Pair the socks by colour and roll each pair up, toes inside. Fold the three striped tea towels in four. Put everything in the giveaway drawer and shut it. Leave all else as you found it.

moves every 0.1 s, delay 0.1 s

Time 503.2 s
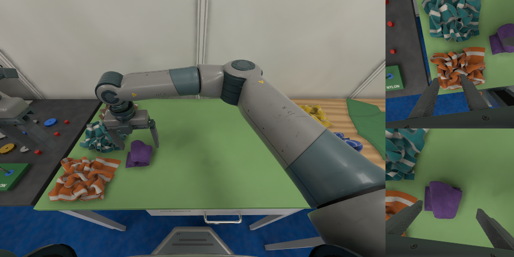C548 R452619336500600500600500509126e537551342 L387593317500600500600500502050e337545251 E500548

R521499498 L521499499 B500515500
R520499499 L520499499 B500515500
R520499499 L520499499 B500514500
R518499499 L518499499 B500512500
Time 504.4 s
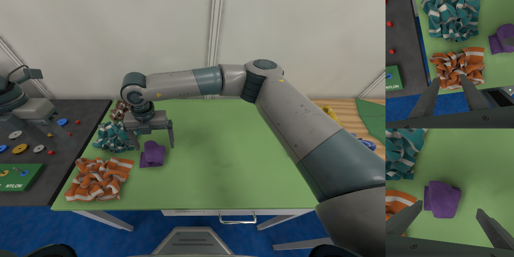C548 R465620336500600500600500509126e550551344 L401594317500600500600500502050e340542261 E500548

L502499499
hold
hold
hold
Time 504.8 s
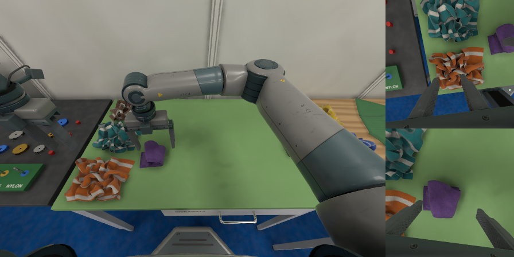C548 R466620336500600500600500509126e550551345 L402594317500600500600500502050e340542261 E500548

R494503499
R488506499
R484510499
R483511499
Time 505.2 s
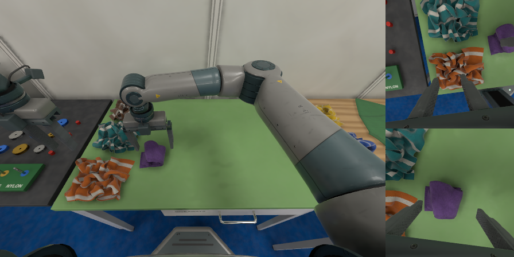C548 R463622336500600500600500509126e547552344 L402594317500600500600500502050e340542261 E500548

R486513499
R490513500
R494515499
R498517499
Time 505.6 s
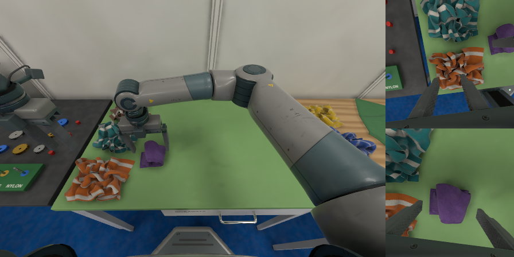C548 R459626336500600500600500509126e544555343 L402594317500600500600500502050e340542261 E500548

R500519499
R501520499
R501521499
R501521499
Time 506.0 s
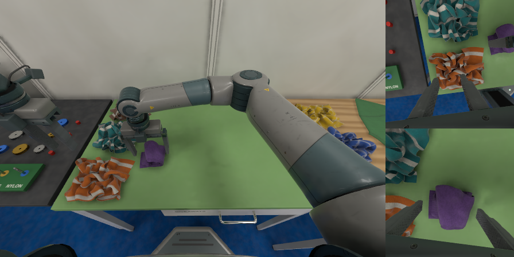C548 R459633336500600500600500509126e543559343 L402594317500600500600500502050e340542261 E500548

R501518499
R501515499
R501511499
R501508499
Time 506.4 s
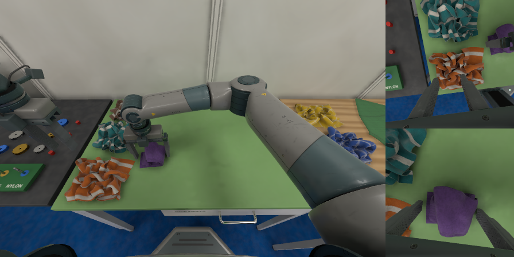C548 R459638336500600500600500509126e543562343 L402594317500600500600500502050e340542261 E500548

R500505500
R500503499
hold
R501500499
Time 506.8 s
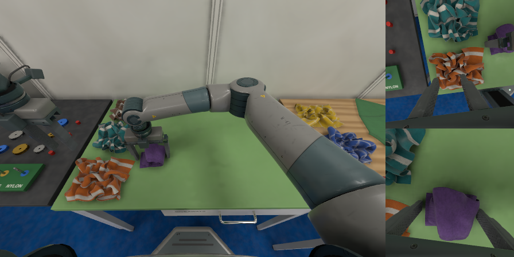C548 R459640336500600500600500509126e543563342 L402594317500600500600500502050e340542261 E500548

hold
hold
R501499499500500500489
hold
hold
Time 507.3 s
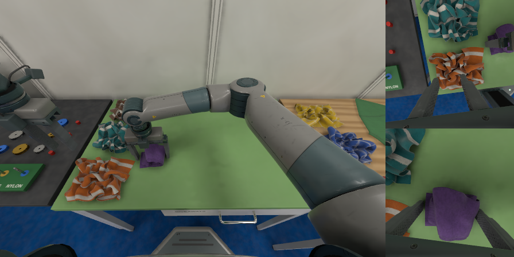C548 R459640336500600500600500509115e543563342 L402594317500600500600500502050e340542261 E500548

hold
R501499499500500501489
hold
hold
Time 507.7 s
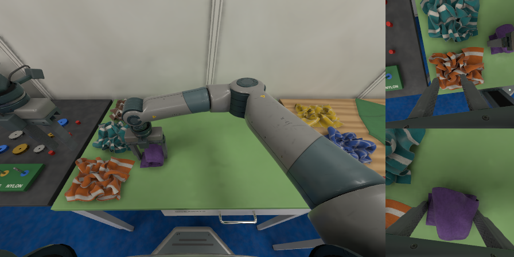C548 R459640336500600500600500509104e543563343 L402594317500600500600500502050e340542261 E500548

hold
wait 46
R501499500501500500490
hold
hold
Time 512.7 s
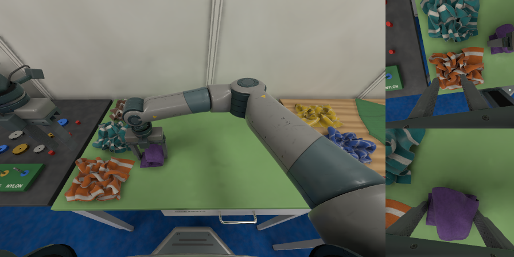C548 R459640336500600500600500509094e543563343 L402594317500600500600500502050e340542261 E500548

R501499499500500500497
hold
hold
R501500499500500500490
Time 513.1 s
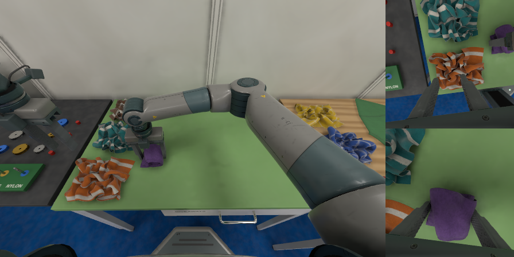C548 R459640336500600500600500509091e543563343 L402594317500600500600500502050e340542261 E500548

hold
hold
R501499499
R501499499500500500490
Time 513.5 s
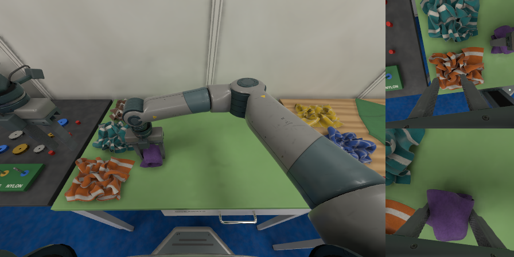C548 R459640336500600500600500509081e543563343 L402594317500600500600500502050e340542261 E500548

hold
hold
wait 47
R501499499500500500490
hold
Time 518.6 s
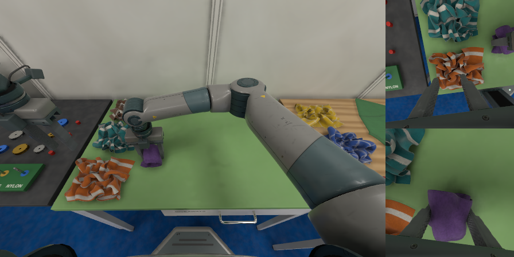C548 R459640336500600500600500509071e543563343 L402594317500600500600500502050e340542261 E500548

R501499499500500500497
hold
R501499499500500500490
R501499499500500500490
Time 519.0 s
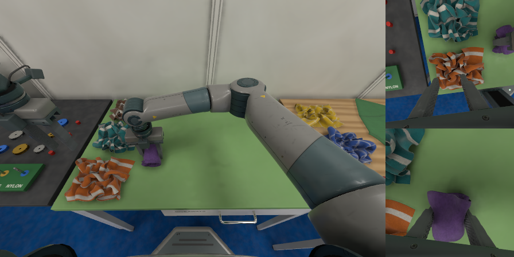C548 R459640336500600500600500509049e543563343 L402594317500600500600500502050e340542261 E500548

hold
hold
R500498499501500501492
hold
hold
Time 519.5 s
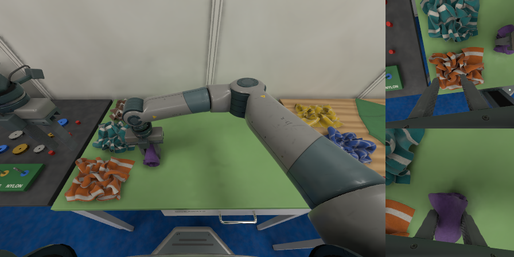C548 R459640336500600500600500509041e543563343 L402594317500600500600500502050e340542261 E500548

R501498499500500500500
hold
R501498499500500500490
R501499499500500500490
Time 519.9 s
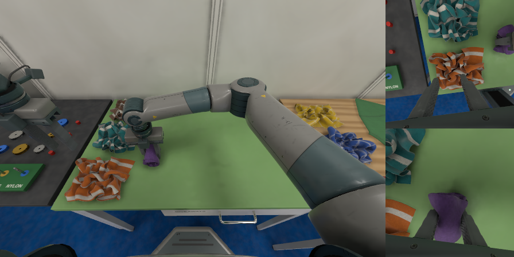C548 R459640336500600500600500509032e543563343 L402594317500600500600500502050e340542261 E500548

R501499499
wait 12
R501499499500500500497
R501498499500500500504
hold
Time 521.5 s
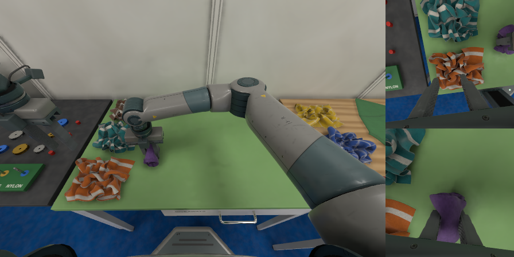C548 R459640336500600500600500509028e543563343 L402594317500600500600500502050e340542261 E500548

R501496500500499500509
R503491500500499500490
R506483500500500500497
R510474499
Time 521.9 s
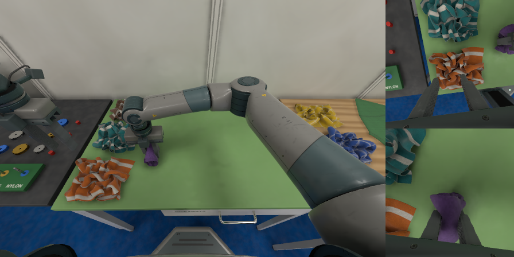C548 R459638336500600500600500509029e543562343 L402594317500600500600500502050e340542261 E500548

R514467499
R518466499500500500496
R521469499500500500509
R524478499
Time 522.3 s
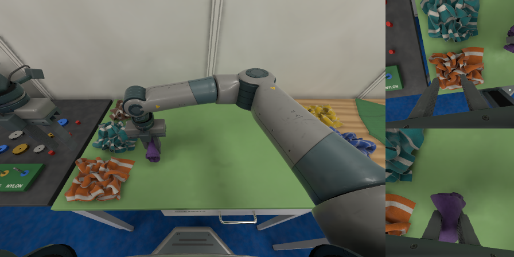C548 R463629336500600500600500509027e547557344 L402594317500600500600500502050e340542261 E500548

R521485498
hold
hold
hold
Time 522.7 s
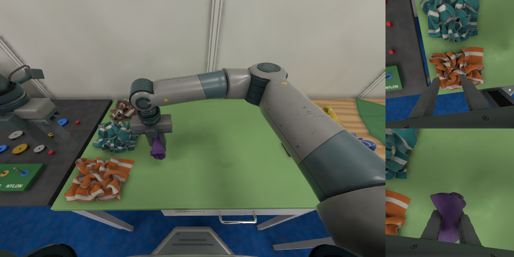C548 R469624336500600500600500509029e553554345 L401594317500600500600500502050e340542261 E500548

R502499499
hold
R503499499500500500503
R518502495
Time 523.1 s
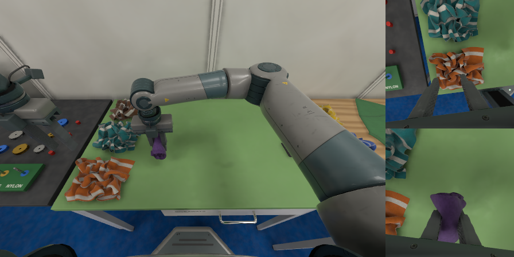C548 R469624336500600500600500509032e554553345 L402594317500600500600500502050e340542261 E500548

R539505491
R558508488
R567510487500501500505
R569510486
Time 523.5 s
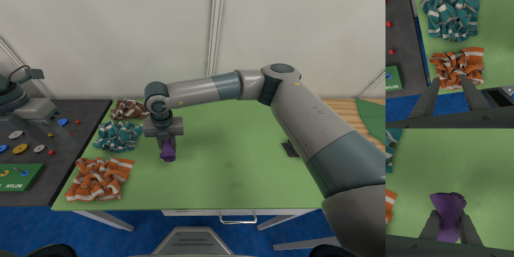C548 R484626333500600500600500509038e568555345 L402594317500600500600500502050e340542261 E500548

R568509486500501500503
R566508486
R565508487500500500503
R564508486499500499500
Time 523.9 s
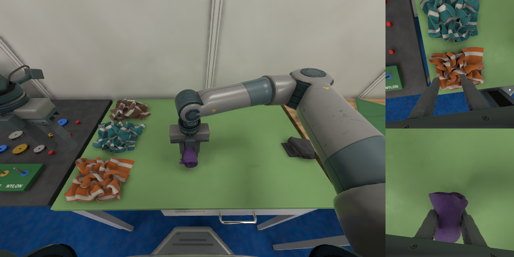C548 R502629330499600501600501508044e584556343 L401594317500600500600500502050e340542261 E500548

R563508487499501499503
R562507487
R560507487500501499503e559502474
R559506487e559500471
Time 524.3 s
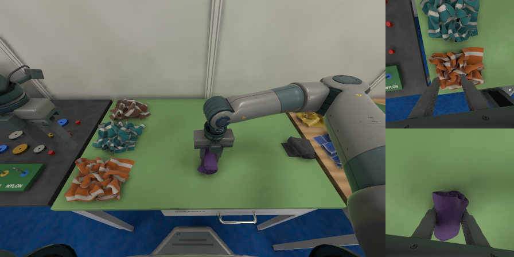C548 R524632326499600500600501507050e609559335 L401594317500600500600500502050e339542261 E500548

R558506488500500500503e557499467
R557506488e556499464
R555505489500501500504
R553505489
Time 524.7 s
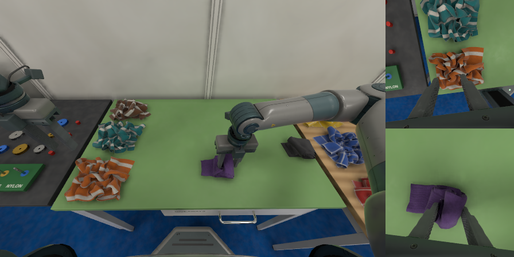C548 R542634323499600500600501507057e627558324 L401594317500600500600500502050e339542261 E500548

R552505489500501499503
R551505489
R550505490499500499503
R549504490
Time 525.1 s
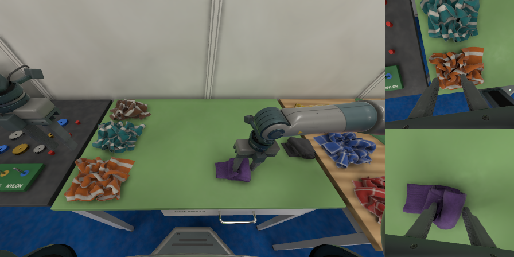C548 R558636320499600500600501506063e643558310 L401594317500600500600500502050e339542261 E500548

R547504490500501499503
R546504490
R544505491500501499503e530494455
R543505491
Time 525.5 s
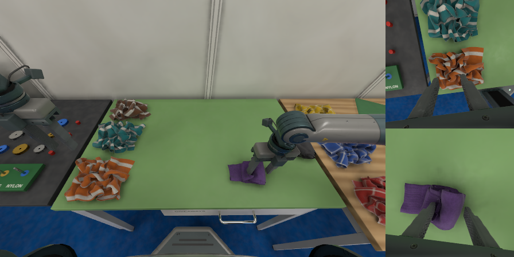C548 R573636317499600500600501505070e654557295 L401594317500600500600500502050e339542261 E500548

R542505492500500499503
R540505492
R539505492500501499500
R538506492
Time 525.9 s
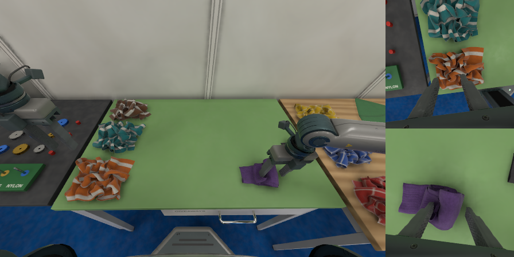C548 R585637315498600501600502505074e662556280 L401594317500600500600500502050e339542261 E500548

R537506492499501498505
R535506493
R534506493499501497503
R532507493
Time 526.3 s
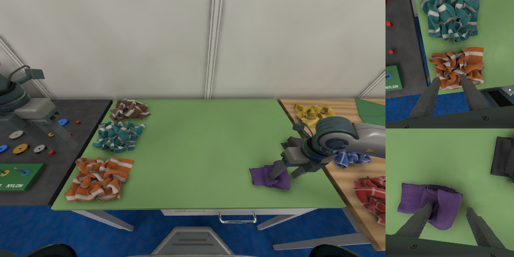C548 R595637313497600500600503504083e667555267 L401594317500600500600500502050e339542262 E500548

R531507493
R530507494
R529507494500501497505
R527507495
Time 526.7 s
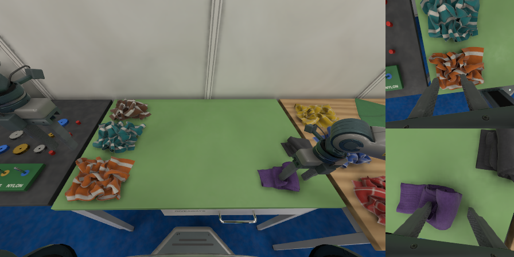C548 R604637312497600501600503504089e669554257 L401594317500600500600500502050e340542262 E500548

R525507495
R523507495
R521507495499500496506
R520508495
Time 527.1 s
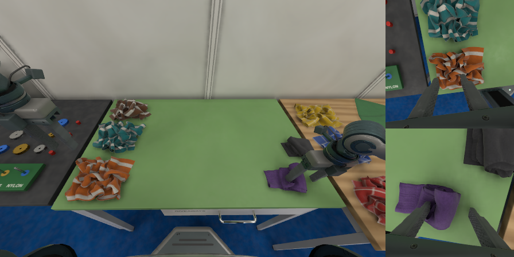C548 R610637311497600501600503503096e670553250 L401594317500600500600500502050e340542262 E500548

R518507496499501496500
R517507496
R515507497499501496505
R513508497
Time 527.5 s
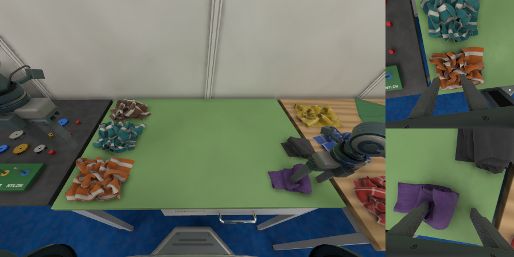C548 R614637310497600501600503502102e671553247 L401594317500600500600500502050e340542262 E500548

R511507497
R509507498
R508507498499501496500
R506504499
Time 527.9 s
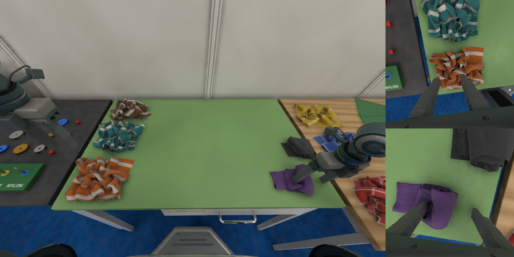C548 R616637310496600501600504502103e671553244 L401594317500600500600500502050e340542262 E500548

R505499499499501496503
R504490499
R503480499
R501468499
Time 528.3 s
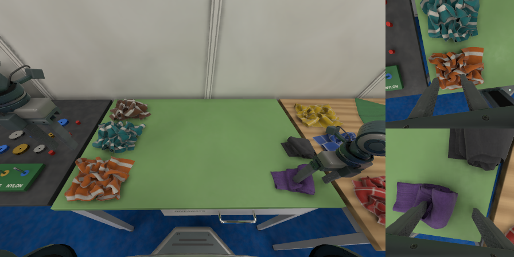C548 R617635309498600500600502501106e670552244 L401593317500600500600500502050e339542262 E500548

R500460500
R499455500
R500455500
R500466499
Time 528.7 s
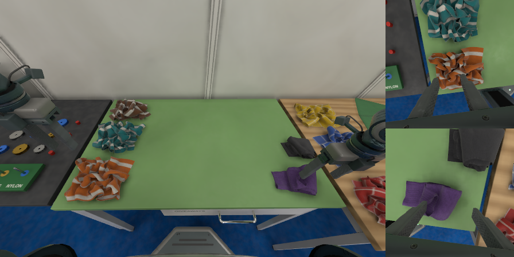C548 R617622309500600500600500501106e671551243 L401593317500600500600500502050e339542262 E500548

R500480499
hold
hold
hold
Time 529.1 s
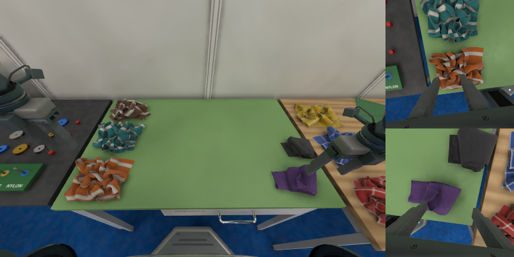C548 R617617309500600500600500501106e670550243 L401593317500600500600500502050e339542261 E500548

hold
hold
hold
R499499500
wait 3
R500505499501503503490
